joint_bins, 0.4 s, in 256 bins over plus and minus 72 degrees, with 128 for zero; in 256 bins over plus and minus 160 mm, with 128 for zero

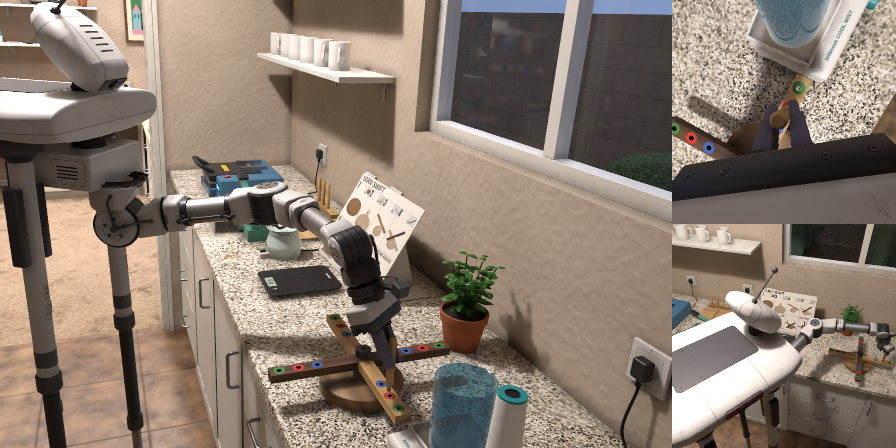R joints -16 100 91 69 96 71 -37, 931 -226 1033, 42 -13 -90, -30 -95 0, 14. Torso joints 669. Base. Camera 1037 -1197 1626, -21 92 -33, 97 24 4

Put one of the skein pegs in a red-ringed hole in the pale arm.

129 127 129 127 129 127 128 0 128 128 128 128
